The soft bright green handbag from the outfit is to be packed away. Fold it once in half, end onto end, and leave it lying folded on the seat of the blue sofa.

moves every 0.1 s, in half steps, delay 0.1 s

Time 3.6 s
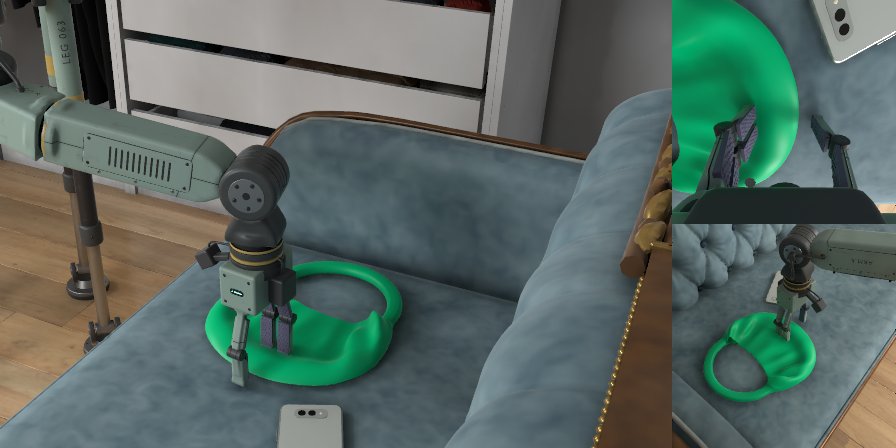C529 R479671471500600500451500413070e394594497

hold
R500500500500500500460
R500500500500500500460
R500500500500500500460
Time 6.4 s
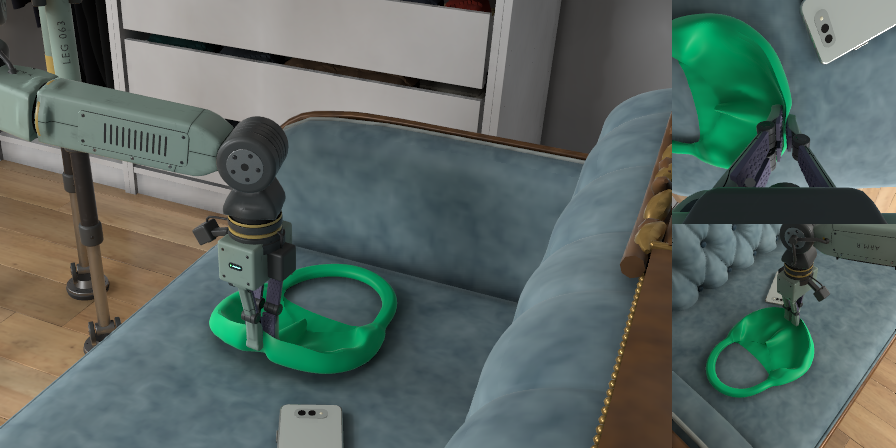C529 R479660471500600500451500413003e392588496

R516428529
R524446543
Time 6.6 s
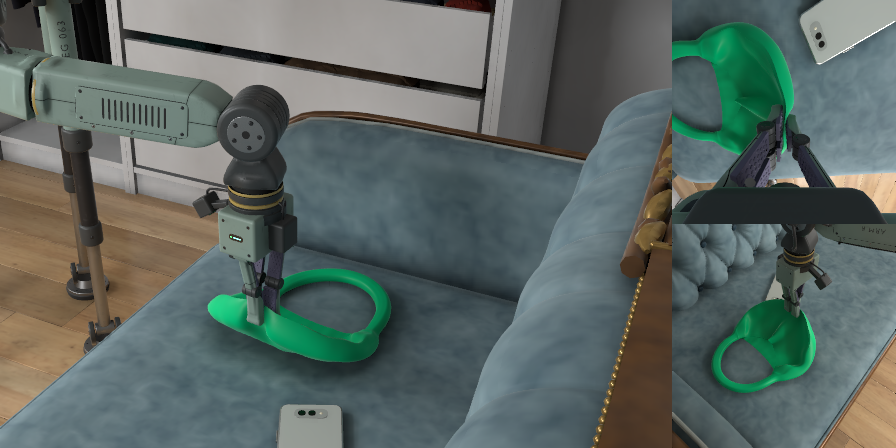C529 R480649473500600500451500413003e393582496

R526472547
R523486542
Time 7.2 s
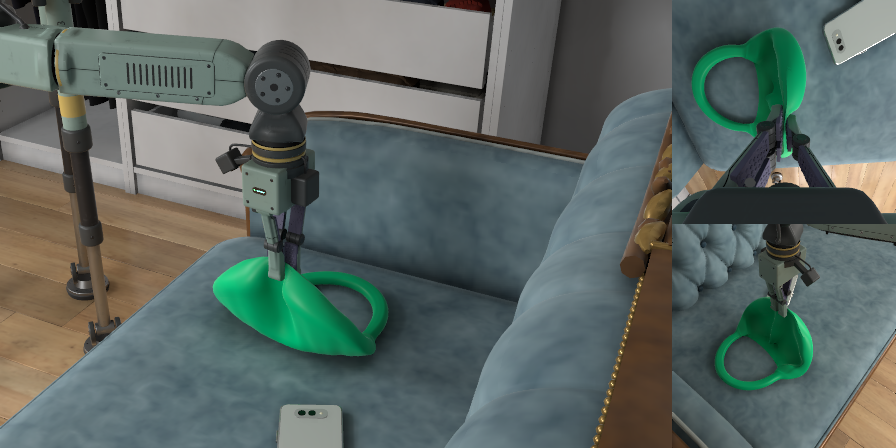C529 R485643482500600500451500413003e396579498

hold
R514500523504500499500
R530500546507500496500
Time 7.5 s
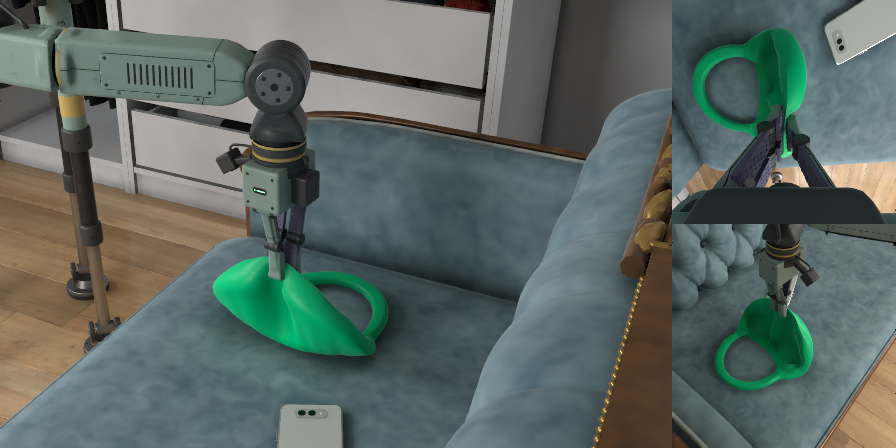C529 R485643482500600500451500413003e396579498

R549502572509500495500
R554506583513500493500
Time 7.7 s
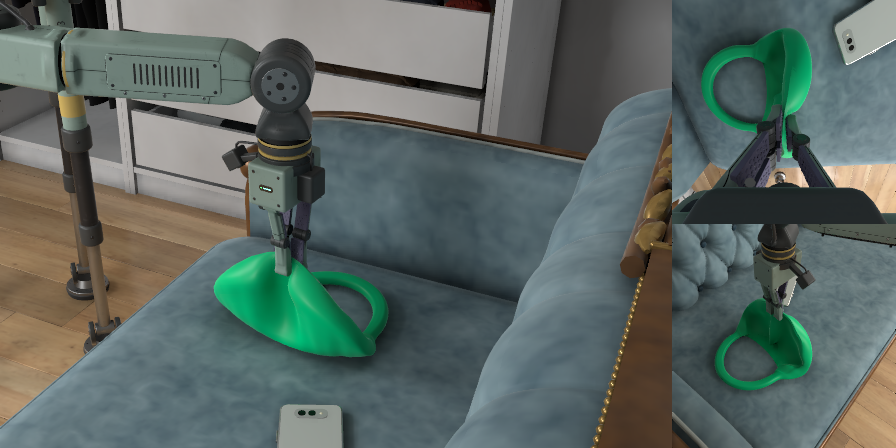C529 R489644488502600503451504413003e400581499

R557518592514500492500
R554530592516500491500
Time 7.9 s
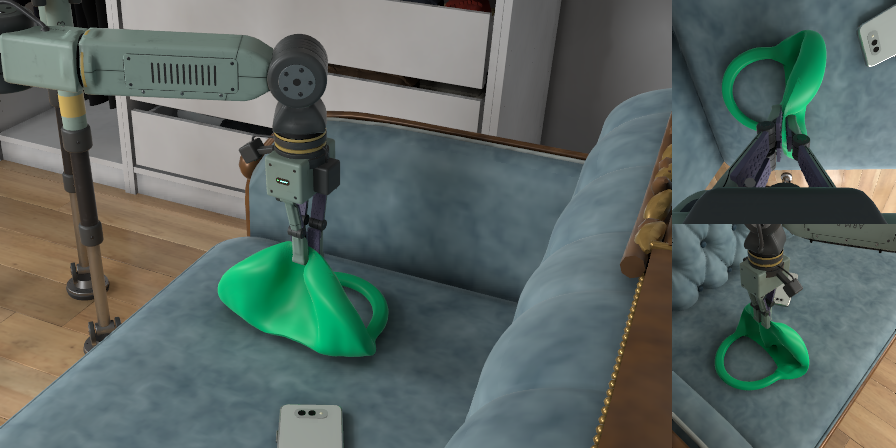C529 R495644497504600508451509413003e403583501

R550546588516500491500
R543556578516500491500
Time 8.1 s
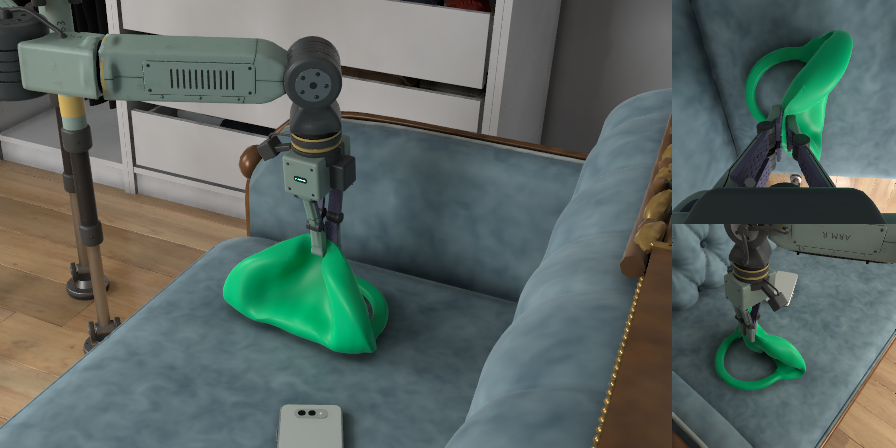C529 R501648507507599513451515414003e407586503

R534566559513500493500
R526566545510500493500
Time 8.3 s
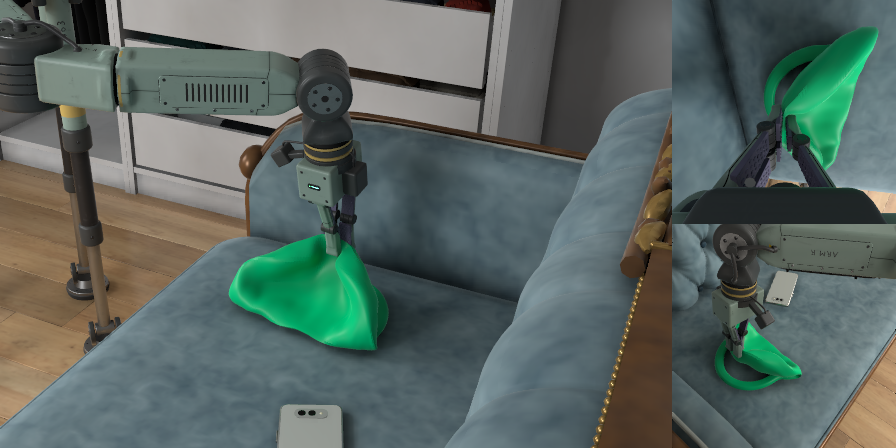C529 R505655514510598518452521415003e409591505

R515554527506500494500
R508540517504500496500
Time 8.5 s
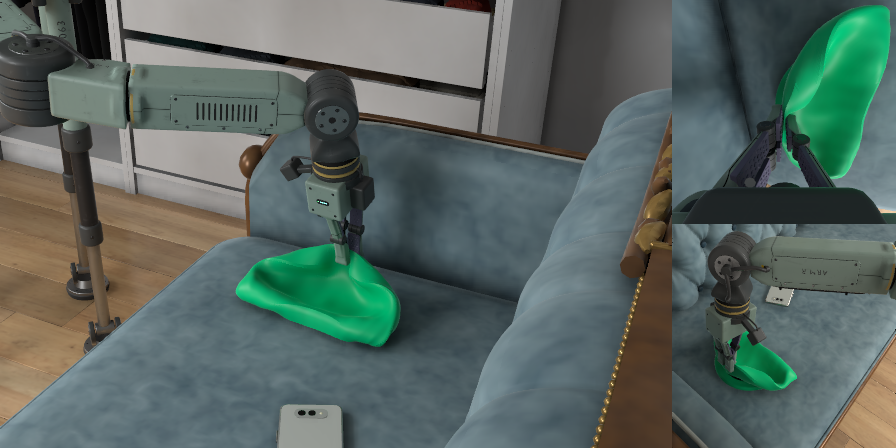C529 R508661518512597521452524416004e410595506

R504520507
hold
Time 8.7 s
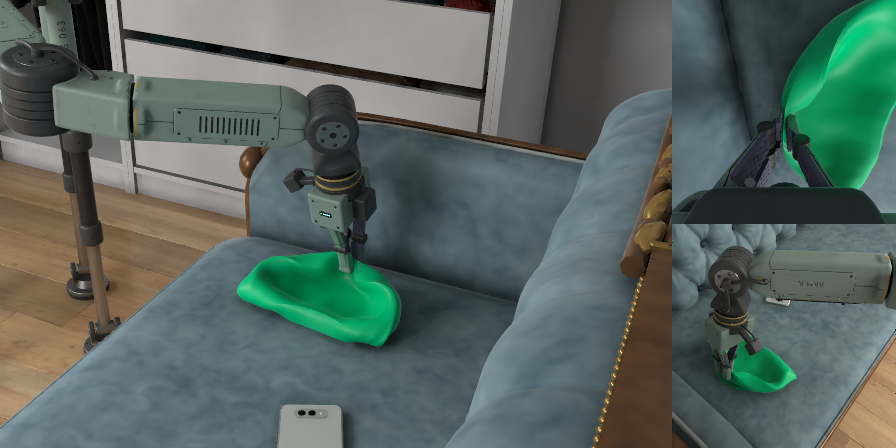C529 R508665520513597522452526416004e410597506

hold
R500502497
R500502497500500500540
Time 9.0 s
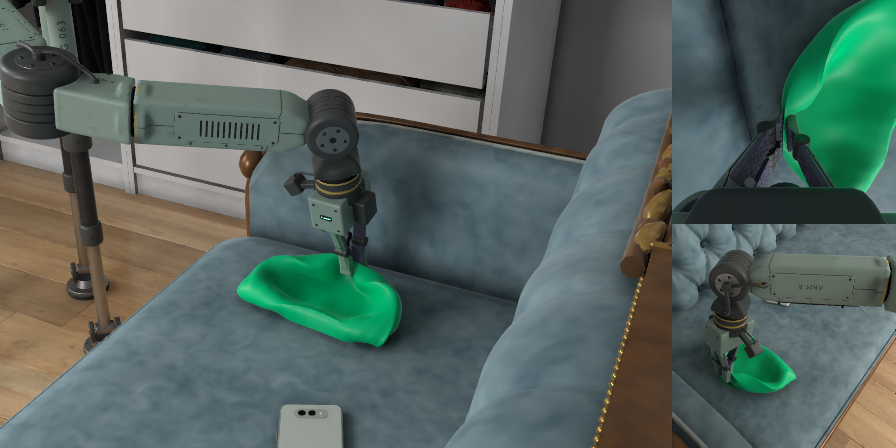C529 R508665520513597522452526416004e410597506

R500502500500500500540
R500500500500500500540
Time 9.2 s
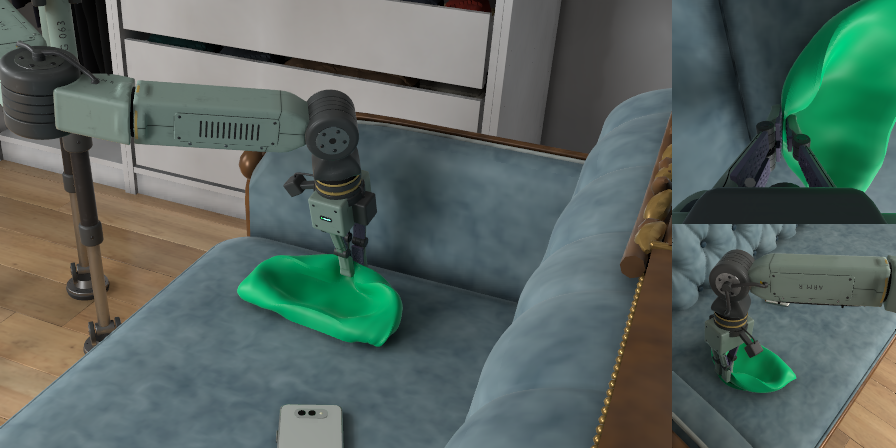C529 R508665520513597522452526416008e410597506

R499496499500500500540
R500490497500500500540
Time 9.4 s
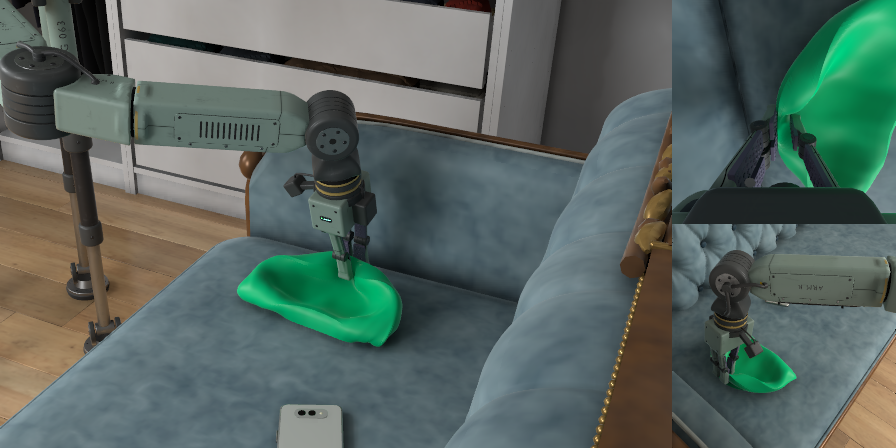C529 R508665520513597522452526416019e410597506

R499480496500500500540
R496466493500500500540
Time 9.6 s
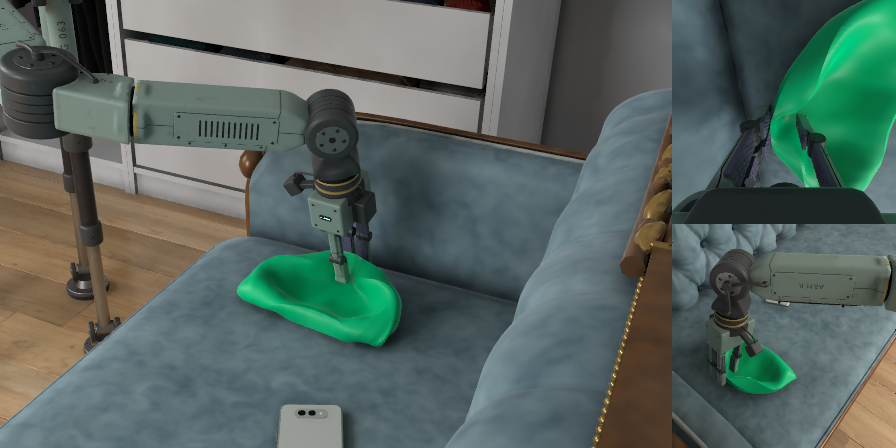C529 R508664520513597522452526416041e410596506

R491442484500500500540
R486422477500500500540
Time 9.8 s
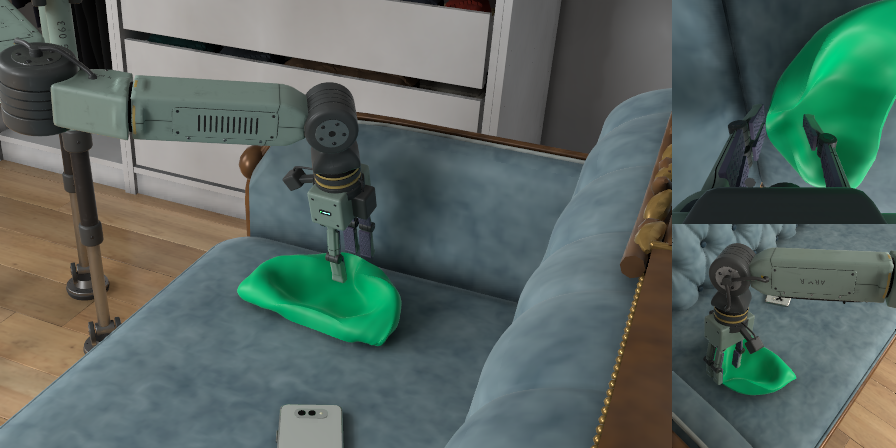C529 R508660519513597522452526416059e409593505

R481414468500500500540
R477422461501500501540
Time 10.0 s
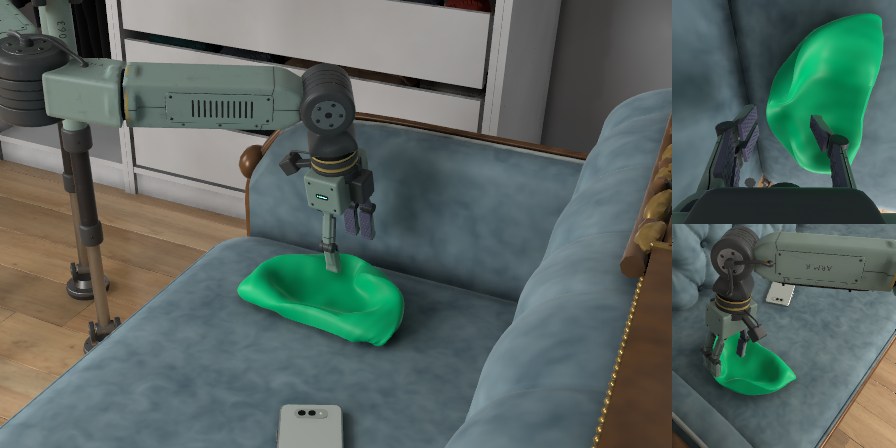C529 R506651516513597522452526416077e407589503

R474432455501500501539
R476442454
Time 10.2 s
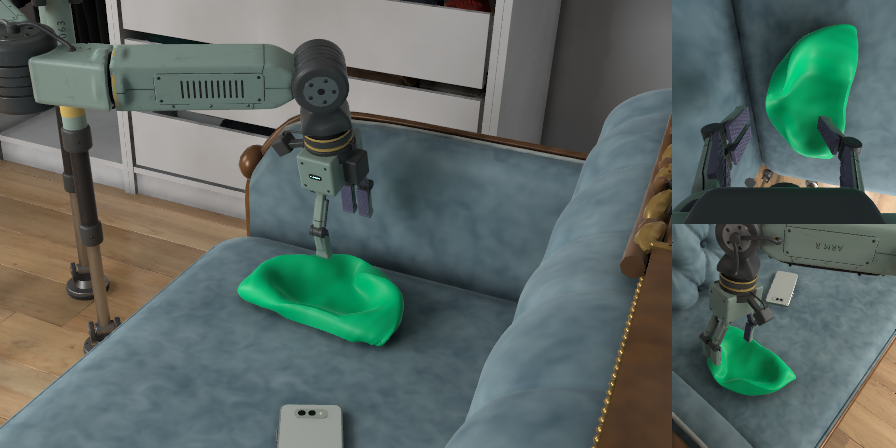C529 R504643512513597522452526416094e405585501

R480454461
R482466470
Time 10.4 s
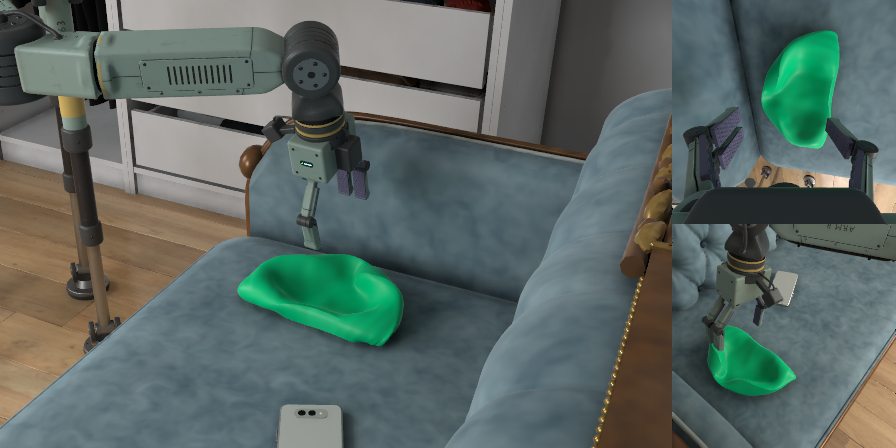C529 R501637507513597522452526416112e403583500

R489480483
hold
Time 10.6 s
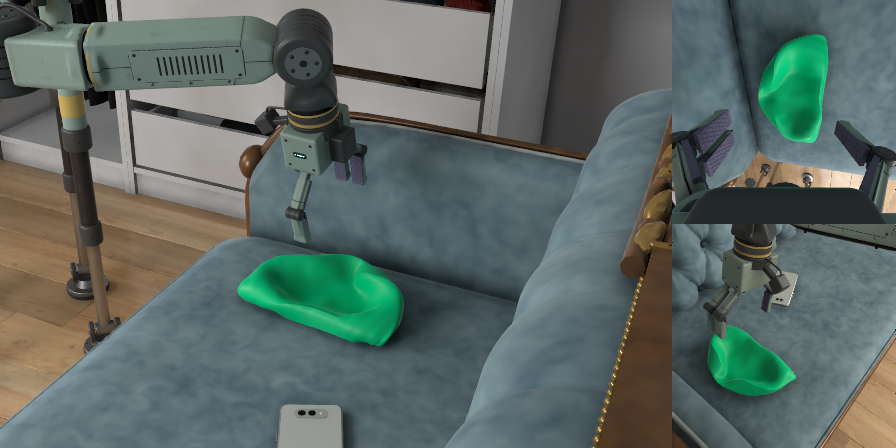C529 R499634504513597522452526416120e402582500

hold
hold
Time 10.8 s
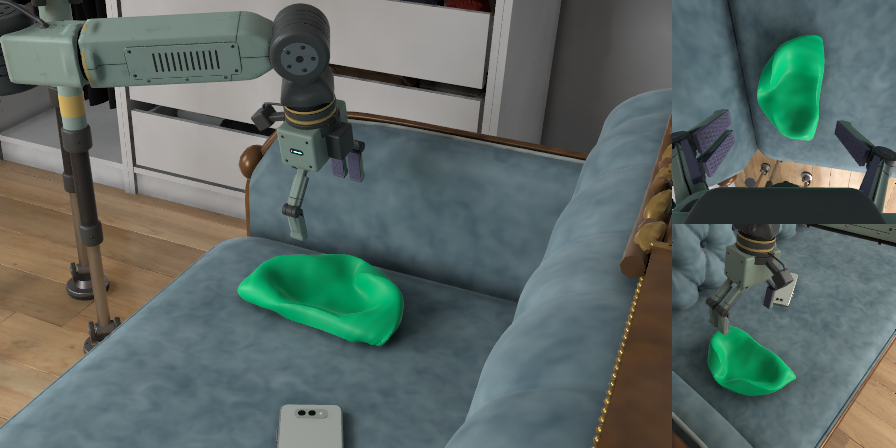C529 R499634504513597523452526416120e402581500

hold
hold
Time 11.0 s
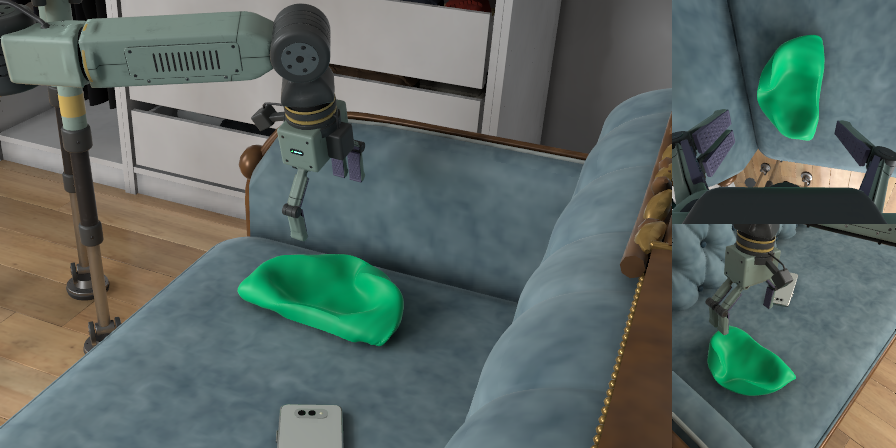C529 R499634504513597522452526416120e402581500

hold
hold
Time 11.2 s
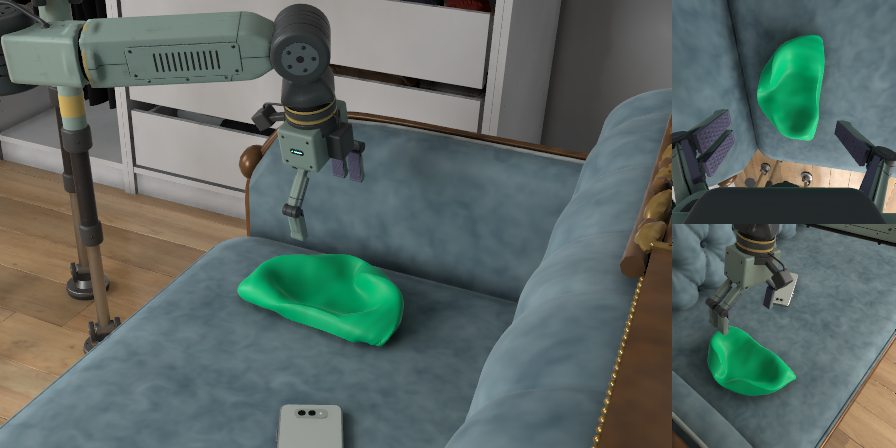C529 R499634504513597522452526416120e402581500

hold
hold
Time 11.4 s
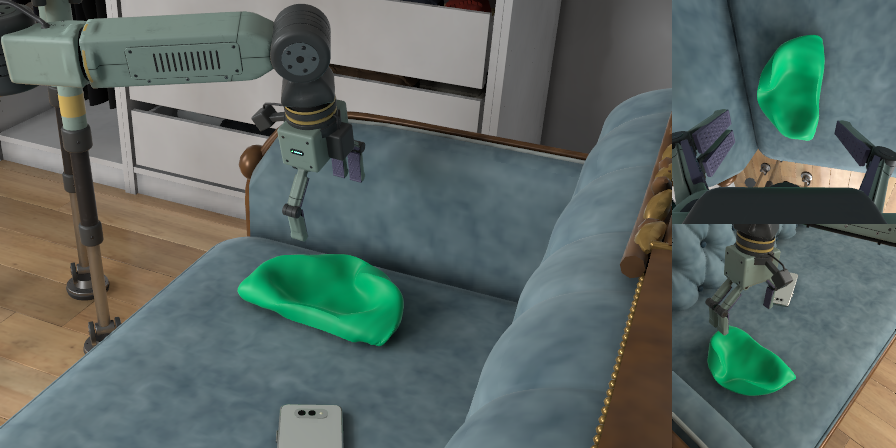C529 R499634504513597522452526416120e402581500

done
